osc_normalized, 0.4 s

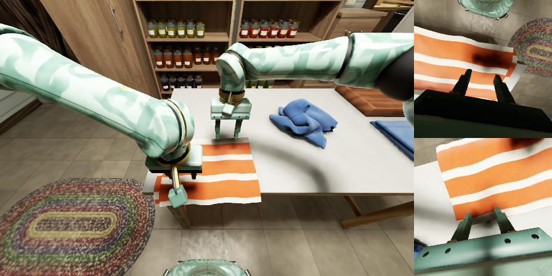R 513 -65 86, -17 0 -99, -1 100 0, 50. L 373 67 79, 13 1 -99, -1 100 1, 50. Base. Head 0 49. Camera 199 0 426, 66 0 -75, 0 -100 0

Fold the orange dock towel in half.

[0.096, 0.306, -0.140, -0.005, 0.127, 0.001, 0.17, -0.008, -0.339, -0.128, -0.002, -0.043, -0.010, 0.16, 0.000, 0.000, 0.000, 0.000, 0.000]
